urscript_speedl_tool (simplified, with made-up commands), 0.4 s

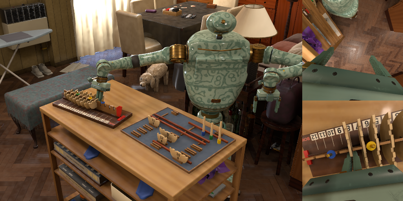R -323 939 1783, -17 96 -24, -83 0 56, 6. L 632 921 1626, 0 100 0, 100 0 0, 110. Base. Camera 1016, 0 47 88, 100 1 0

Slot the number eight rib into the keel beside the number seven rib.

right: speedl(in_tool([-0.008, 0.000, 0.022, 0.00, 0.00, 0.00]), a=5)
right: rq_move(255)
left: speedl(in_tool([0.000, 0.000, 0.000, 0.00, 0.00, 0.00]), a=5)
left: rq_move(0)
set_base([0.000, 0.000, 0.000])
